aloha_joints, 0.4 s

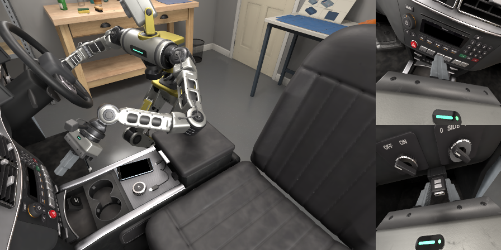R joints 34 63 -43 120 4 -65 -108, 547 -337 214, 90 -24 -36, -25 -97 0, 35. L joints 53 47 -40 96 -143 61 32, 641 293 259, 85 -4 -52, -5 -100 0, 0. Torso joints 229. Base. Camera 685 804 751, -58 -50 -65, -66 75 2
[0.934, 0.828, -0.694, 1.673, -2.491, 1.068, 0.566, 0.00, 0.590, 1.092, -0.747, 2.088, 0.072, -1.136, -1.883, 0.32, 0.229, 0.000, 0.000, 0.000]

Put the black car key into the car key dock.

[0.935, 0.824, -0.695, 1.667, -2.491, 1.066, 0.563, 0.00, 0.603, 1.076, -0.749, 2.054, 0.069, -1.115, -1.895, 0.00, 0.228, 0.000, 0.000, 0.000]
